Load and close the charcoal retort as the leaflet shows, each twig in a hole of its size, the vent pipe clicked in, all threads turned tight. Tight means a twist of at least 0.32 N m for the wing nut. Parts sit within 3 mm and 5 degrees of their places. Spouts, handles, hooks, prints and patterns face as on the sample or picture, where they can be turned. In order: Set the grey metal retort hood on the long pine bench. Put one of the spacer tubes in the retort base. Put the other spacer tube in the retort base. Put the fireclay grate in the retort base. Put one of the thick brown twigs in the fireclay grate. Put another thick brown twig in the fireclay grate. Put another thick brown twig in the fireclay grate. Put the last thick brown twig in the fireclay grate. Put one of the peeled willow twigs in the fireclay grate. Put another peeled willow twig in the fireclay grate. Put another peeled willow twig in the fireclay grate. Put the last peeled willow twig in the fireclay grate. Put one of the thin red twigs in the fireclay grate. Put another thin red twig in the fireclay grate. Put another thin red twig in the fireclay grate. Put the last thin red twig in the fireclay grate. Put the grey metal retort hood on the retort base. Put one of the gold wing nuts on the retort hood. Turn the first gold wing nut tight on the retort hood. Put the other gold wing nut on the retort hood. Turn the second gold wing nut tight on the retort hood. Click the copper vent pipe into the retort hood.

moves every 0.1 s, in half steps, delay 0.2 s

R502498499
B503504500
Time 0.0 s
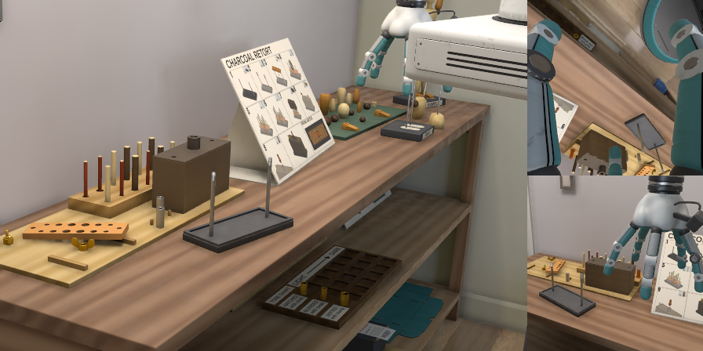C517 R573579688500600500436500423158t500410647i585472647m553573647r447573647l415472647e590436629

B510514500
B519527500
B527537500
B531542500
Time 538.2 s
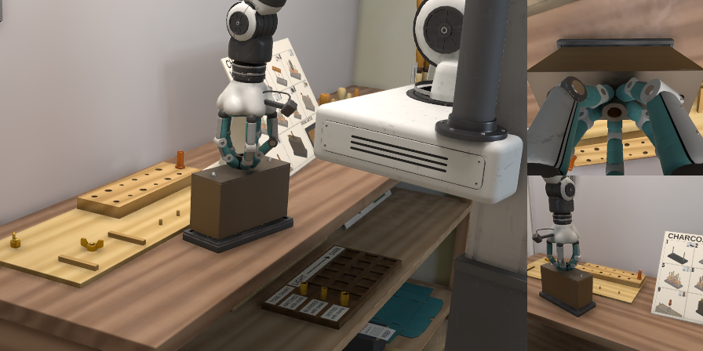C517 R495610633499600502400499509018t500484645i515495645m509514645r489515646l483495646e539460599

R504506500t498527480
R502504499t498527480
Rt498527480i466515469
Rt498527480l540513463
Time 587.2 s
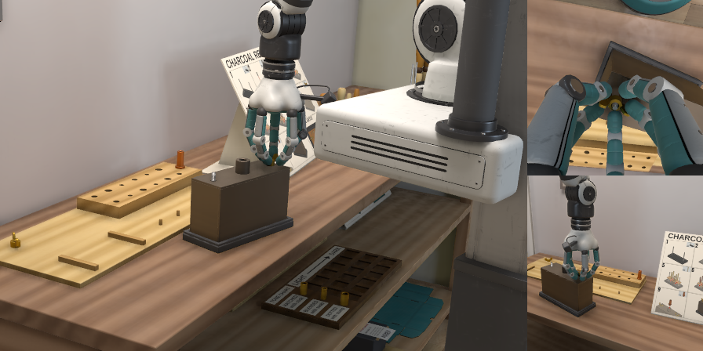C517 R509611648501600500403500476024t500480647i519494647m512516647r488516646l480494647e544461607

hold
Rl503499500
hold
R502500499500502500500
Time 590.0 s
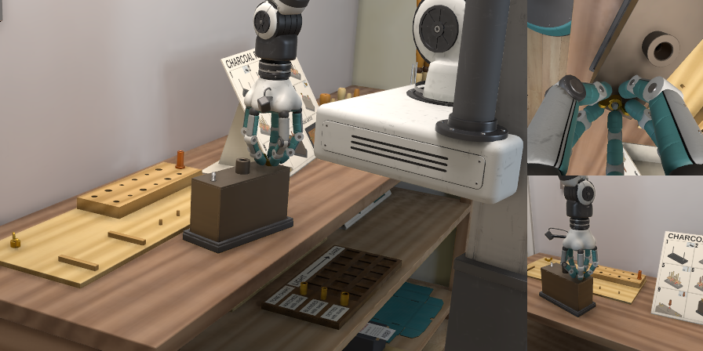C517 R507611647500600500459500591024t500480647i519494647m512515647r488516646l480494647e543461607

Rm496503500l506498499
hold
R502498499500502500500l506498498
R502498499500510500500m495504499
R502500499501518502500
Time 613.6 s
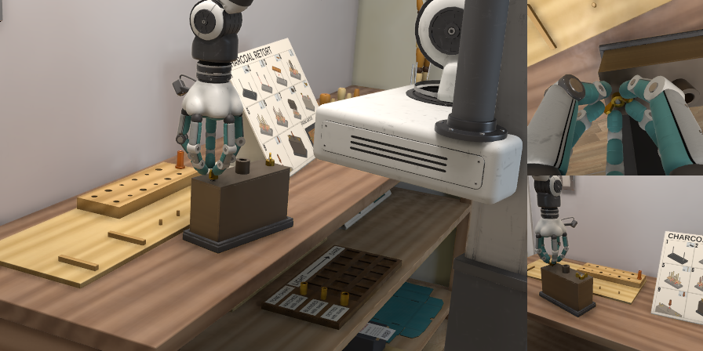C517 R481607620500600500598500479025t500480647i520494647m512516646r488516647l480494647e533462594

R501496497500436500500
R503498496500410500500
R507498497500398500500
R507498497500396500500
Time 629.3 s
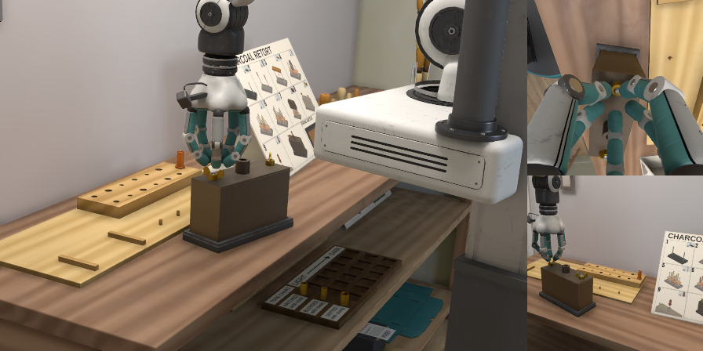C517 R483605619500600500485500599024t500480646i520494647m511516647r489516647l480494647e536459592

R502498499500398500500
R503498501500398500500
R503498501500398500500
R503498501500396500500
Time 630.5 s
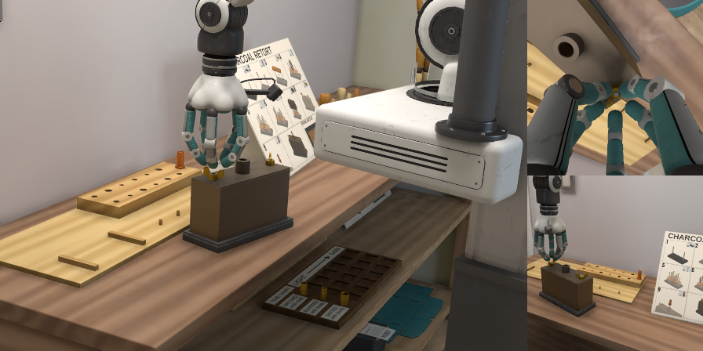C517 R483605620500600500437500422024t500480646i520494647m511516647r489516647l480494647e536460592

R502498504500396500500
R502498504500398500500
R501498502500398500500
R499498503500398500500
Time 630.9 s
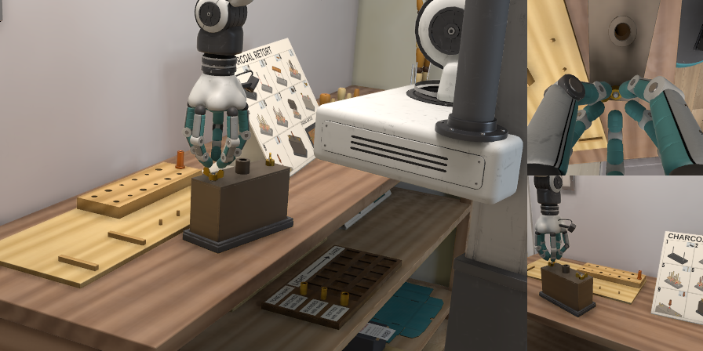C517 R483605620500600500519500402024t500480646i520494647m511516647r489516647l480494647e536460593

R499498503500416500500
R501498502500456500500
hold
hold
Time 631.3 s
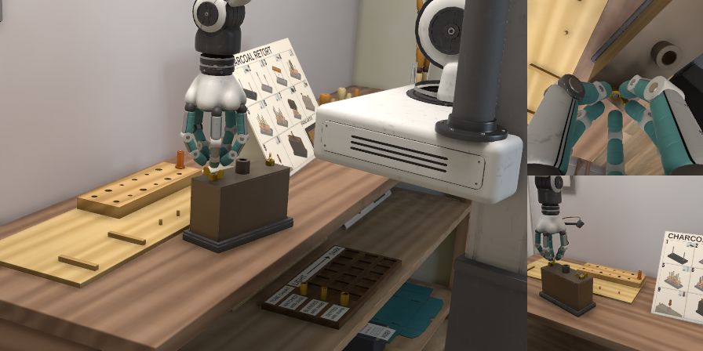C517 R482605621501600500568500427024t500480646i520494647m511516647r489516647l480494647e535460593

R504516498
R504530498
R503524501500508500500
R503510501501522502500
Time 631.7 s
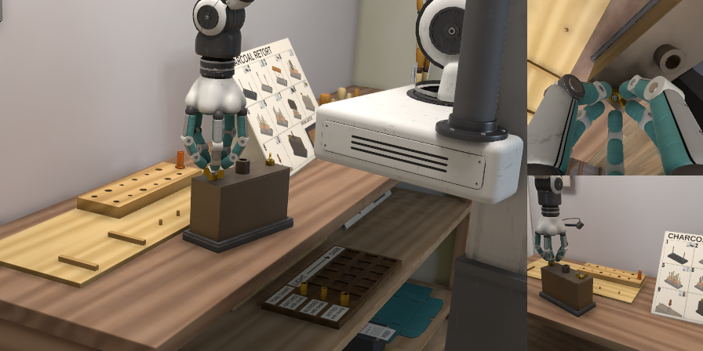C517 R482608621501600500569500428024t500480646i520494647m511516647r489516647l480494647e534461593

R506502499501556502500
R508500498498588501500
R508498498498602501500l501500499
R508498498500604500500
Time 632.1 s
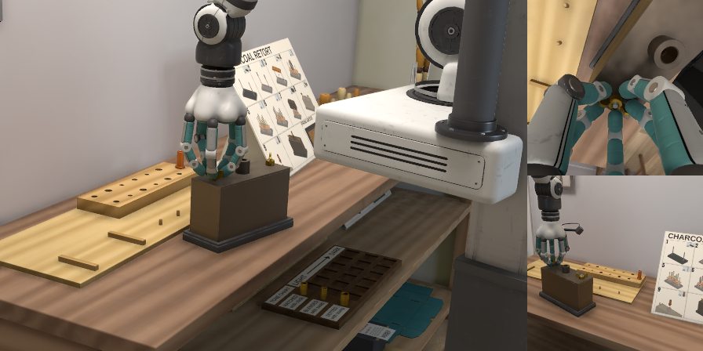C517 R483610621500600500545500411024t500480646i520494647m513515647r488516647l480494647e532462595

R507498497500606500500l502500499
R506498495500606500500
R505498496500606500500m498502500
R505500496500606500500l503500499
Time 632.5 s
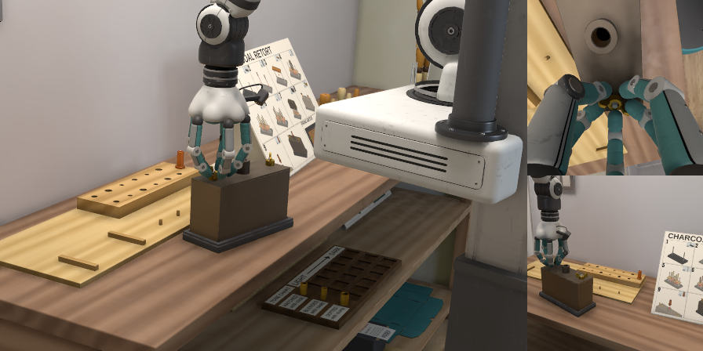C517 R484610620500600500469500405024t500480646i520494647m513515647r488516647l480494647e533462595

R502500495500606500500
R502498495500606500500
R502498495500604500500l503500499
R500498496500602500500
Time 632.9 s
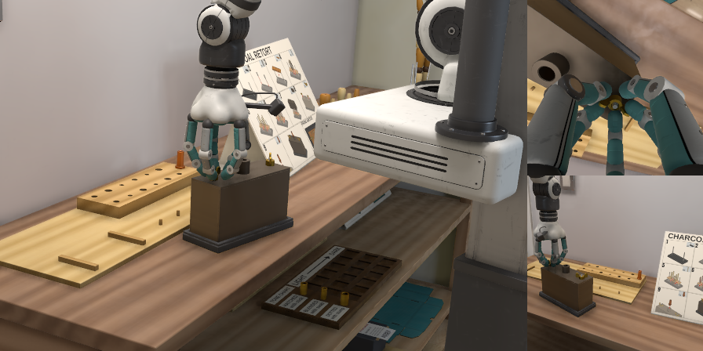C517 R484610619500600500406500465024t500480646i520494647m512516647r488516647l481494647e533462594

R498498496500602500500m499502500
R498498496500604500500
R499498498501604502500
R497498499501606502500m499502500
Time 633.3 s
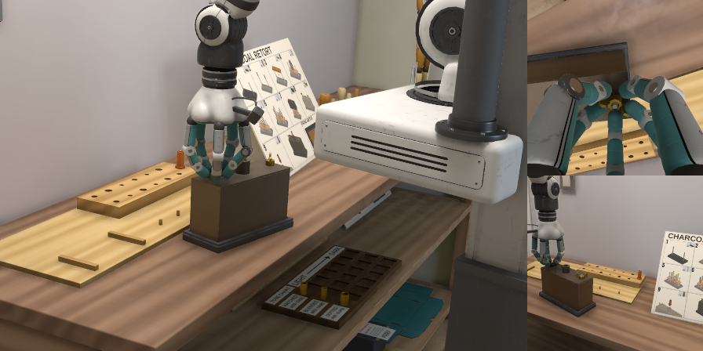C517 R483610618500600500405500531024t500480646i520494647m512516646r488516647l481494647e532462594

R497498499498606501500
R496498502498606501500
R497498504500606500500
R497498504500606500500
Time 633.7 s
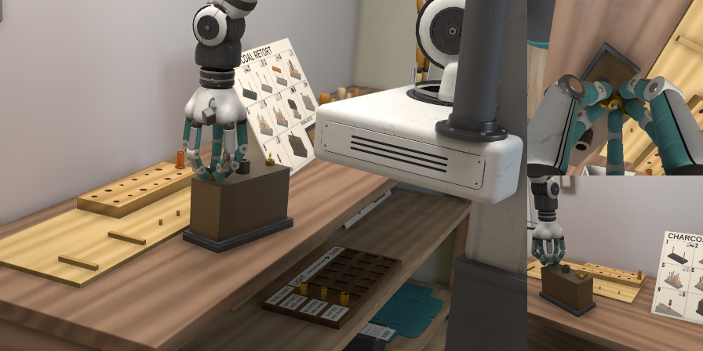C517 R482610618500600500455500589025t500480646i520494647m512517646r488517647l481494647e532462593

R499498503500606500500m499501501
R500500504501606502500
R501500506501604502500
R501498506500604500500m499500500
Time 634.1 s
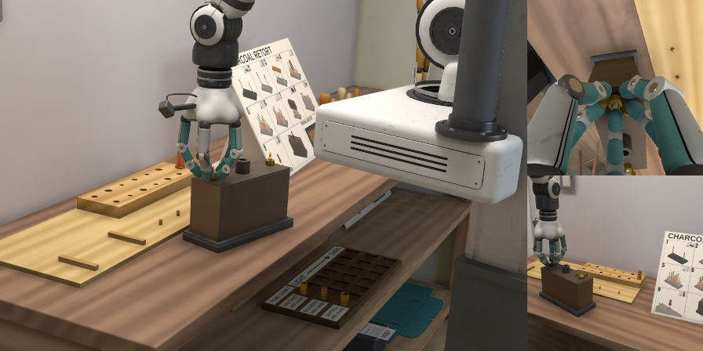C517 R481610618500600500532500595025t500480646i520494647m512517647r488516647l481494646e531462594

R503498505500606500500
R503500505500606500500
R504498505500606500500l502500500
R506498504500606500500
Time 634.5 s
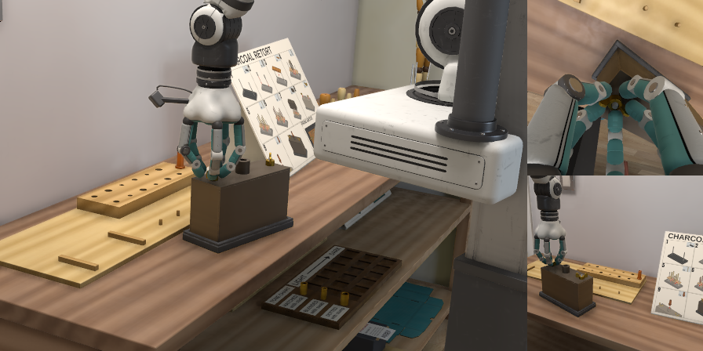C517 R481610619500600500590500544025t500480646i520494647m512517647r488516647l481494646e531463594

R506498504500590500500
R504498503500548500500m498500499
hold
hold
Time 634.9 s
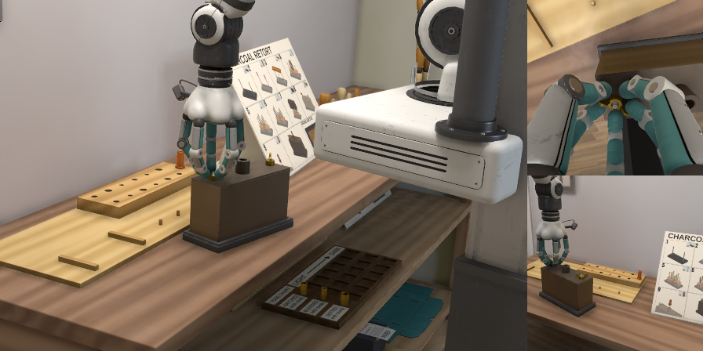C517 R482610620500600500597500476025t500480646i520494647m512517647r488516647l481494647e531463595

R502480499501490502500l501499499
R502464499501480502500
R504472498500472500500
R504488498499462498500m501499500l499500500
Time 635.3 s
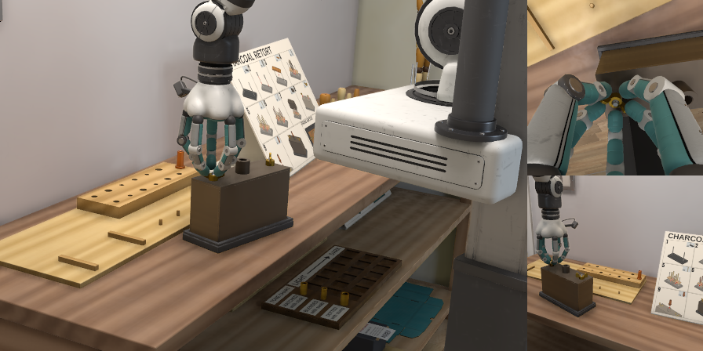C517 R481607620500600500598500481024t500480646i520494647m511517646r488516647l482494646e534461593

R499496498500434500500
R501498497500406500500
R505498496500396500500
R505498496500394500500
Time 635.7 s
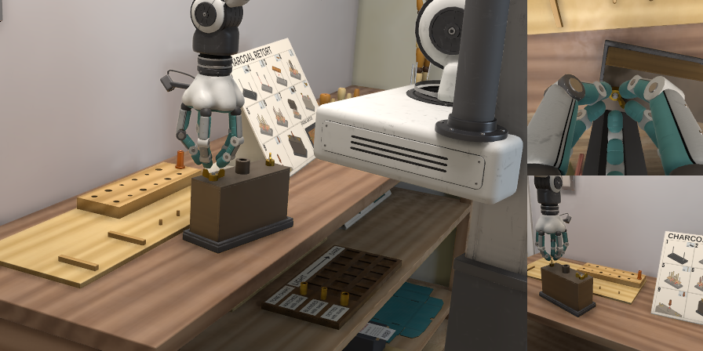C517 R481605620500600500598500519024t500480646i520494647m511516646r488516647l482493646e535460593

R505498496500394500500
R505500497500396500500
R504500500500396500500
R504498500498398501500
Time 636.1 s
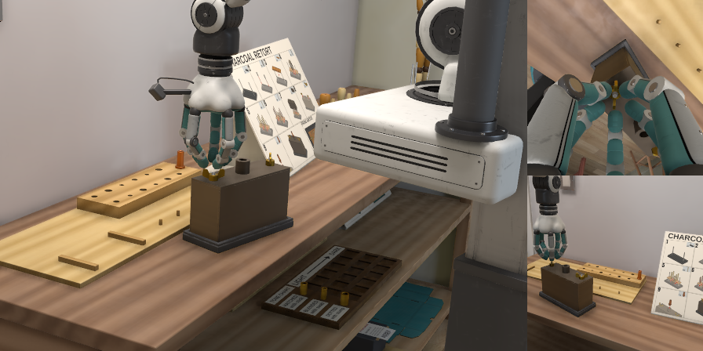C517 R482605619500600500555499584024t500480646i520494647m512516646r488516647l481494646e535460592

R504498500498398501500
R504498500500398500500
R504498500500398500500
R504498500500396500500
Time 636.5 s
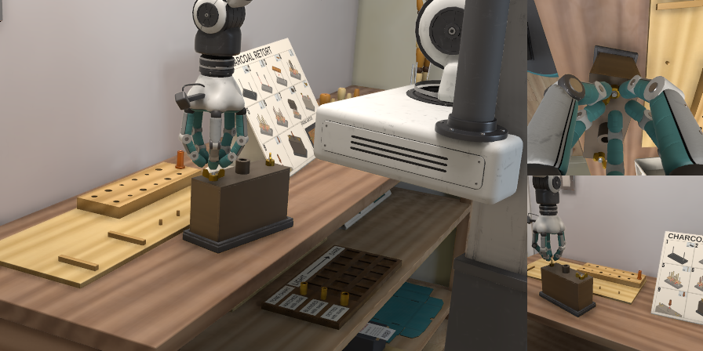C517 R482606619500600500481500598024t500480646i520494647m512516646r488516647l481494646e535460592

R503498501500396500500
R503498501500398500500
R503498501500398500500
R503498501500398500500
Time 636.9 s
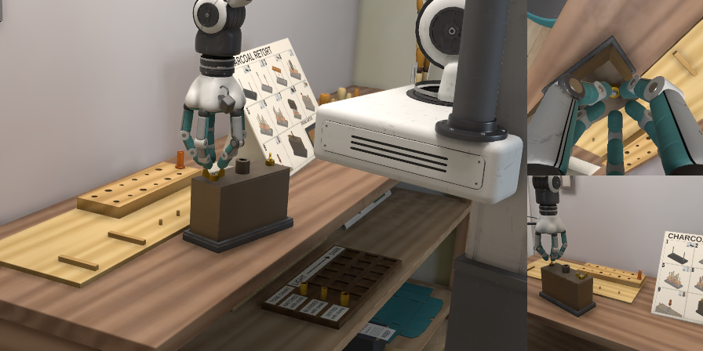C517 R482605619500600500418500557024t500480646i520494647m512516646r488516647l481494646e535460592

R502498499500398500500
R502498499500396500500
R504498498500394500500
R504498498500392500500
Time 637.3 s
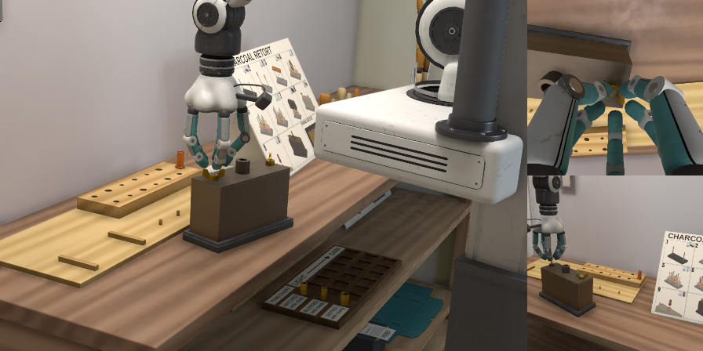C517 R482605619500600500401500484024t500480646i520494647m512516646r488516647l481494646e535460592

R504498498500392500500
R504498498500394500500
R505498497500394500500
R505498497500394500500
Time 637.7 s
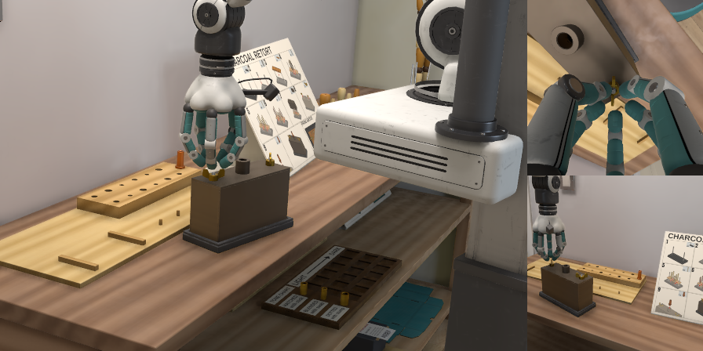C517 R482605618501600500452500412024t500480646i520494647m512516646r488516647l481494646e535460592

R506500499500394500500
R506500499498396501500
R507498501498398501500
R507498501500402500500
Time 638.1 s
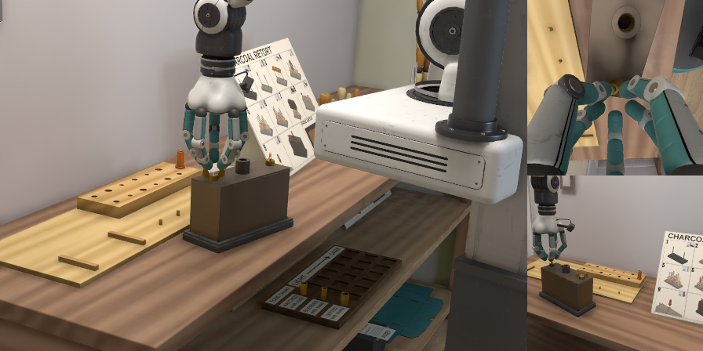C517 R483606618501600500519500402024t500480646i520494647m512516646r488516647l481494646e536460592

R507498501501436502500
R504498500501476502500
R503498501500496500500
hold
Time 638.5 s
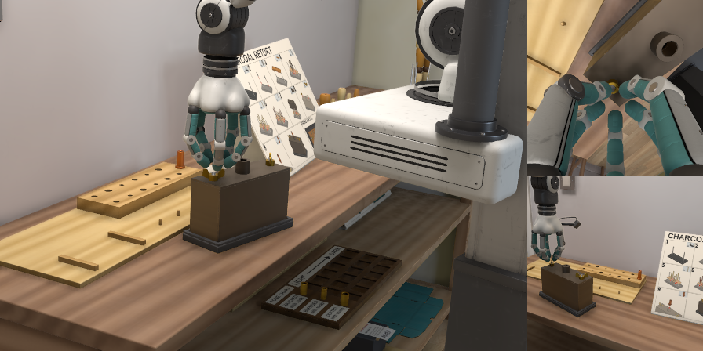C517 R484606618500600500569500428024t500480646i520494647m512516646r488516647l481494646e536459592

hold
R504516498
R504530500500502500500
R503524501500508500500
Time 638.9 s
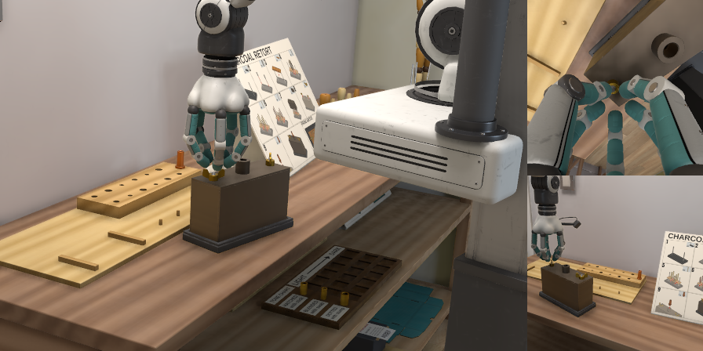C517 R483606618500600500570500428024t500480646i520494647m512516646r488516647l481494646e536459592

R500510500501520502500
R499502498501554502500
R499498498500588500500
R499498498500602500500i499500500
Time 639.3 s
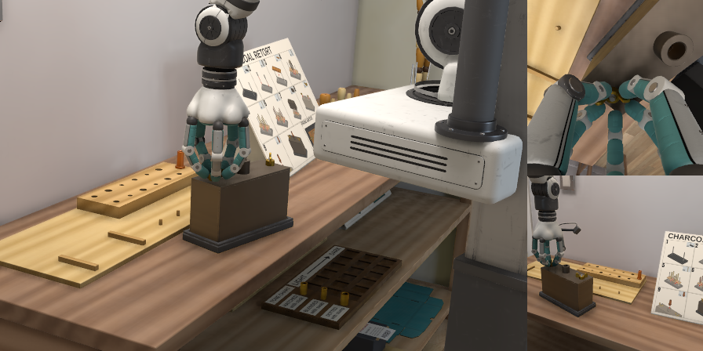C517 R483611618500600500560500420024t500480646i520494647m512516646r488516647l481494646e532462594

R497498499500606500500
R498498501500606500500
R496500502500606500500
R497500504500606500500i499502499
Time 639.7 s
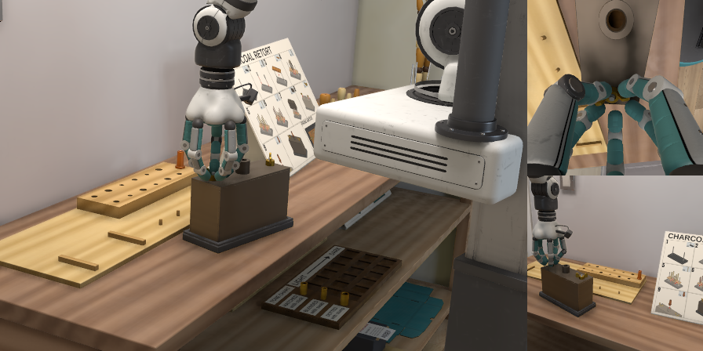C517 R482610618500600500479500402024t500480646i519493647m512516646r488516647l481495646e532462593

R499498503500606500500l501498500
R500498504501606502500
R500498504501606502500
R501498506498606501500
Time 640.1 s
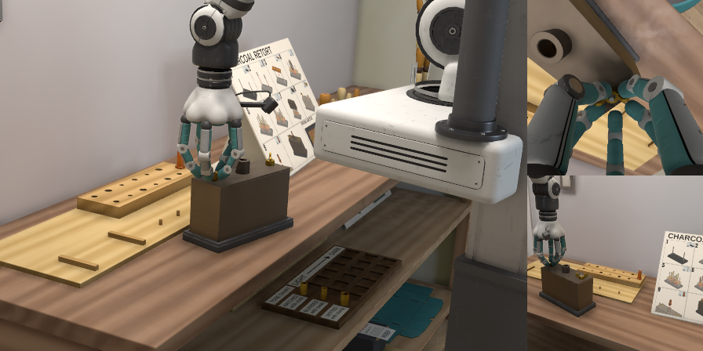C517 R481611618501600500421500439024t500480646i519493647m512516646r488516647l481495647e531462594

R503500505498606501500i499502499
R503500505500606500500l501498500
R504498505500606500500
R505498506500606500500i499502500
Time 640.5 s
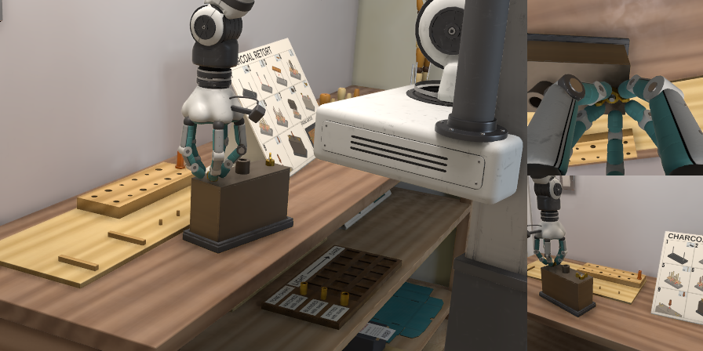C517 R481611619500600500403500523024t500480646i519494646m512516646r488516647l481494647e531463594

R507498506500606500500
R506498504500604500500
R508498503500604500500
R507498501500606500500
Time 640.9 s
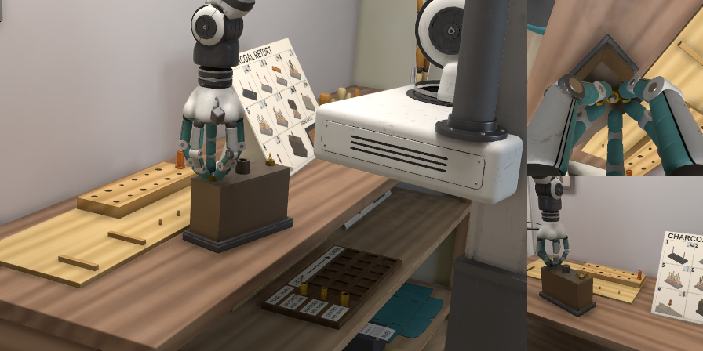C517 R482611620500600500440500580024t500480646i519494647m512516646r488516647l481494647e531463595

R507498501501606502500
R509500500501606502500
R508500498500606500500
R507498497500606500500
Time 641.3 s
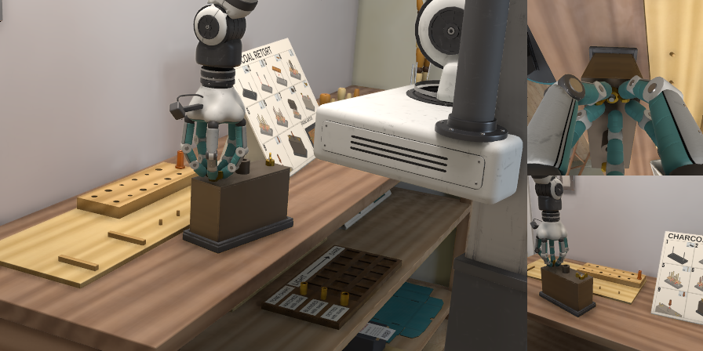C517 R483611621500600500515500599024t500480646i519494647m512516646r488516647l481494647e532462595

R507498497500606500500
R507498497500606500500i499501499
R505498496500606500500
R504498494500604500500
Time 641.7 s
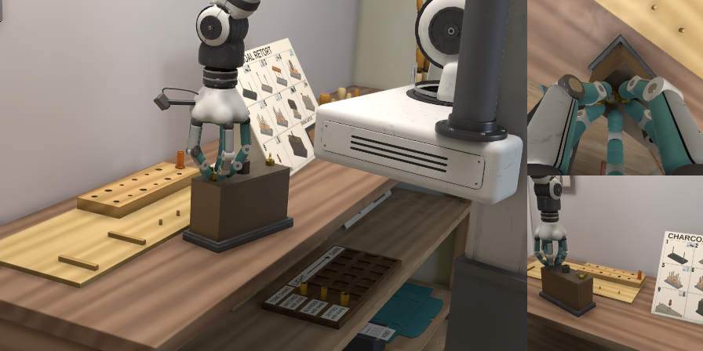C517 R484611620500600500581500559024t500480646i519494647m512516646r488516647l481494647e532462595

R504498494500602500500
R503498496500586500500i499500499
R503498496501548502500
R502498499i499501500
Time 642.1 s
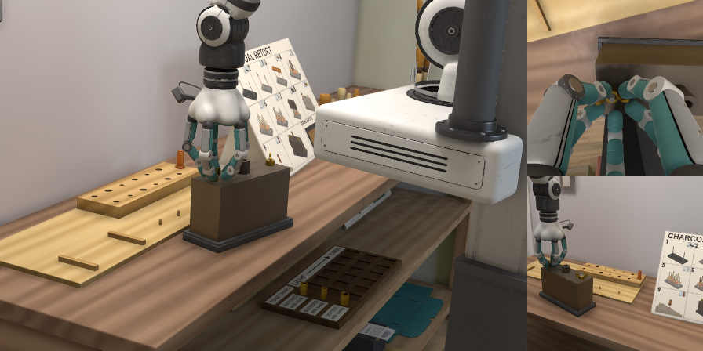C517 R484611619500600500599500486024t500480646i519494646m512516646r488516647l481493647e532462594

hold
hold
R503480501500490500500l501499500
R503464501500480500500
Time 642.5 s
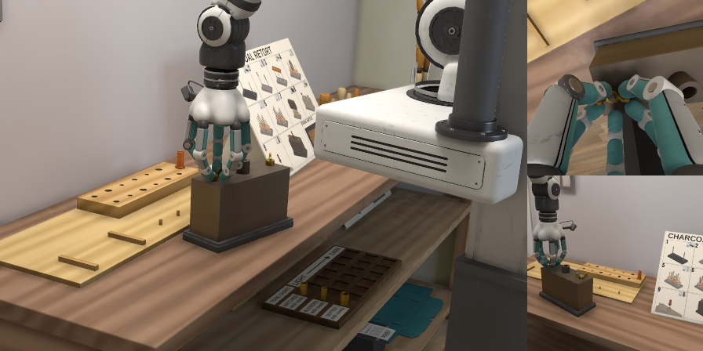C517 R484611619500600500596500474024t500480646i519494647m512516646r488516647l481494647e533462594

R505470502500472500500
R504488503500460500500i500499500l500501500
R502498504500436500500i501499500
R500500504500412500500
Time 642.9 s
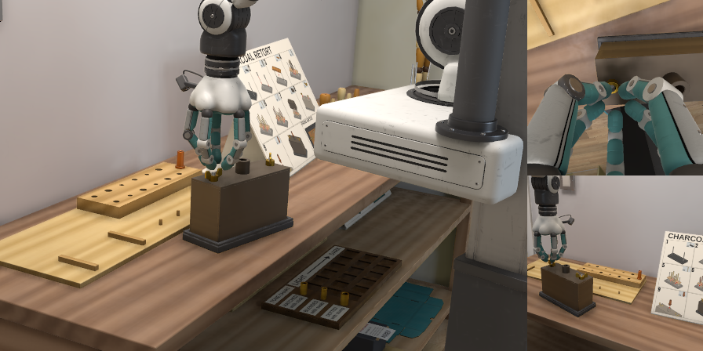C517 R484606619500600500600500495024t500480646i518495647m512516646r488516647l482493647e536459592

R502500504500400500500
R502498504500396500500
R502498504500396500500
R501498502500398500500
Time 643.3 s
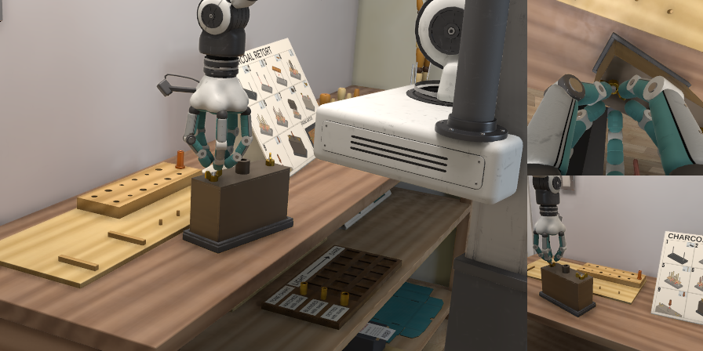C517 R484606620500600500579500562024t500480646i519494647m512516646r488516647l481494647e536460593

R501498502500398500500
R499498503500396500500
R499498503500396500500
R501498502500398500500
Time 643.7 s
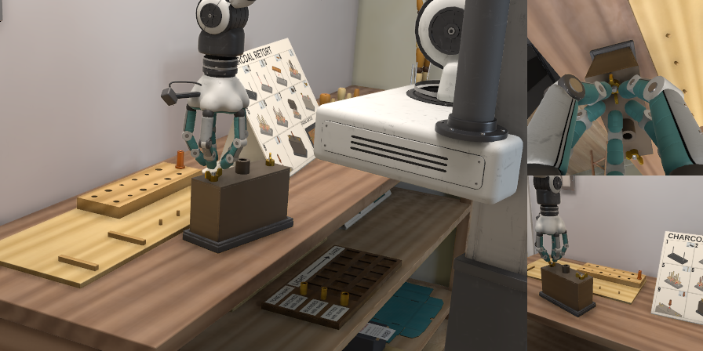C517 R483606620500600500523500597024t500480646i519494647m512516646r488516647l481494647e536460593

R500498500500398500500
R500498500500398500500
R500498500500396500500
R500498500500396500500
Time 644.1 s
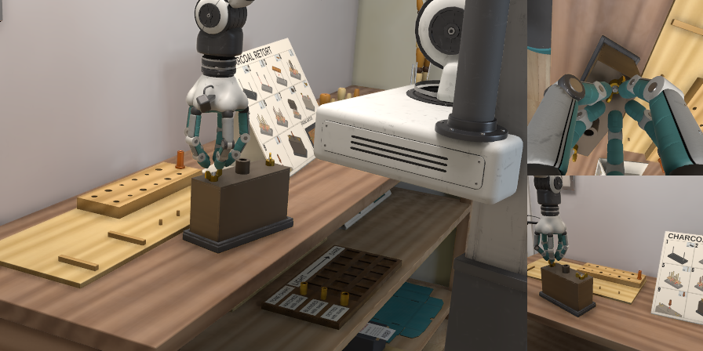C517 R483606620500600500441500580024t500480646i519494647m512516646r488516647l481494647e535460593

R500498500500398500500
R500498500500396500500
R500498500500394500500
R499498498500392500500
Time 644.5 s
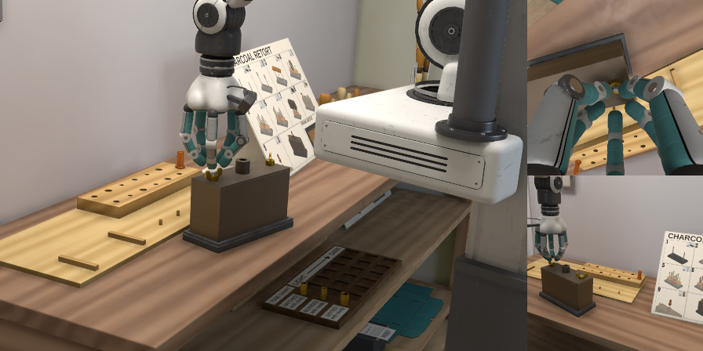C517 R482606620500600500403500525024t500480646i519494647m512516646r488516647l481494647e535460593

R501498497500392500500
R501498497500392500500
R501498497500392500500
R501498497500410500500
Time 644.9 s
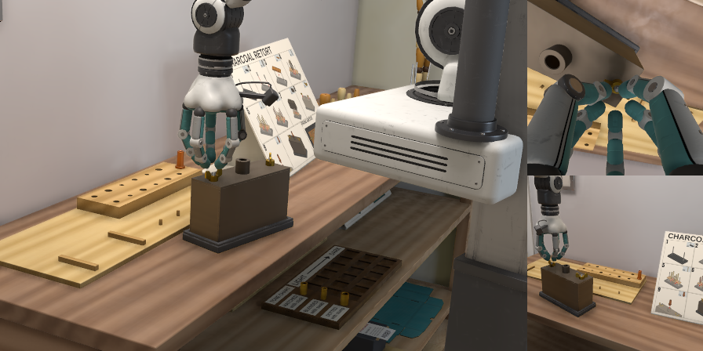C517 R481606620500600500421500439024t500480646i519494647m512516646r488516647l481494647e535460593

R501498497500450500500
hold
hold
R503516501
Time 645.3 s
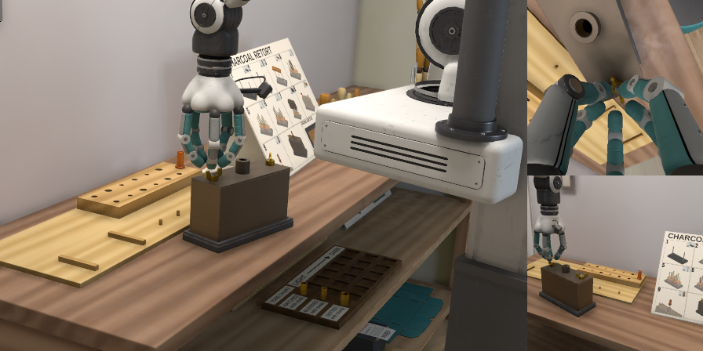C517 R481606619500600500453500412024t500480646i519494647m512516646r488516647l481494647e534460593

R503530501500502500500
R503526501500508500500
R503510501501520502500
R505500502501546502500
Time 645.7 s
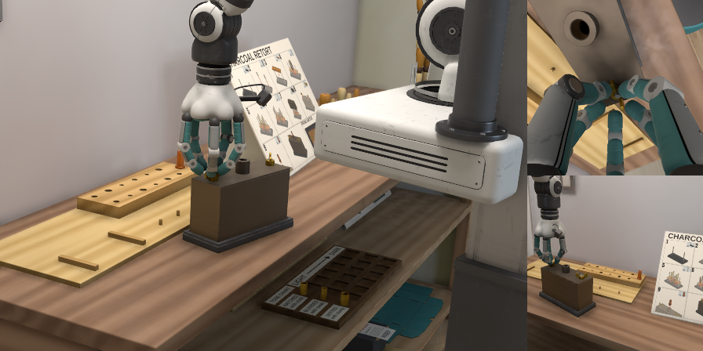C517 R481610619501600500452500412024t500480646i519494647m512516646r488516647l481494647e532462594

R504498505500570500500
R504500505500582500500
R506498504500586500500t500500501m499500500
R508498503500586500500
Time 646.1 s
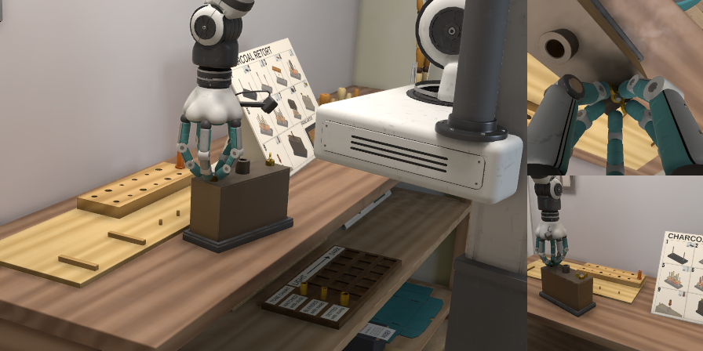C517 R481611620500600500422500438024t500480646i519494647m512516647r488516647l481494647e531463595

R508498503500578500500
R505498502500548500500m499500500
R503500501500518500500
R502500499t500499500
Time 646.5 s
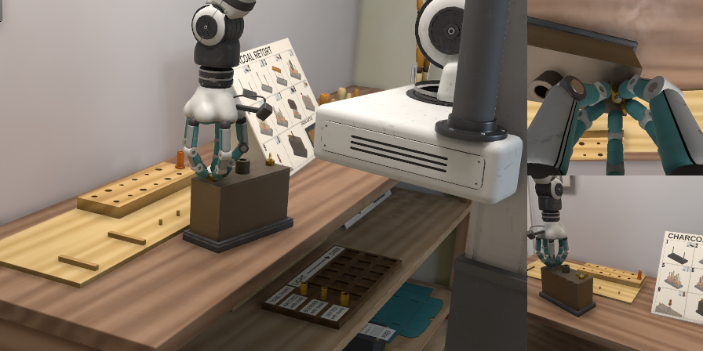C517 R482611621500600500400500491024t500481647i519494647m513516647r488516647l481494647e531463595

hold
R502498499499502503500m497500499
R503498501499516503500
R503498501500532500500
